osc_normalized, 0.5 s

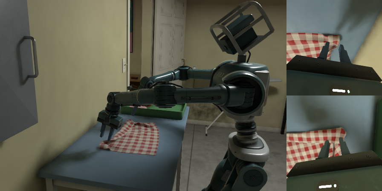R 597 -158 82, 37 1 -93, 13 -99 4, 32. L 640 188 67, 27 -7 -96, 96 -9 28, 32. Base. Camera 211 1228 561, 22 -94 -25, -97 -23 2

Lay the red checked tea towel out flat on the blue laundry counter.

[-0.235, 0.403, 0.087, 0.315, 0.067, -0.888, 0.37, 0.003, 0.004, 0.054, 0.103, 0.017, -0.420, 0.42, 0.000, 0.000, 0.000]
